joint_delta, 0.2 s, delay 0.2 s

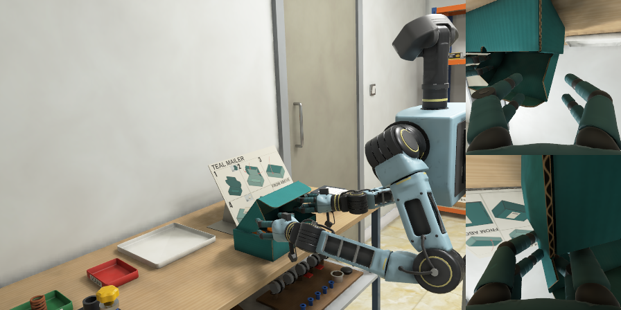R joints 21 31 -65 106 -54 -46 4, 529 -25 111, 95 29 -9, -29 95 8, 0, tips 18 -6 130, 19 7 131, -19 7 132, -19 -6 130. L joints -34 11 14 129 -102 31 28, 447 236 135, 91 -39 -15, 40 92 0, 63, tips 18 40 132, 19 -40 131, -19 -39 131, -19 39 131. Torso joints 710. Base. Camera -299 1152 607, 68 -70 -20, -73 -68 -7

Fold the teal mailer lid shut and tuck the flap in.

R499500500498494502506500t500510496i500476485m500472481r500516492 L537662571523535663552501t500500500i500500500m500499500r500500500 B500500500
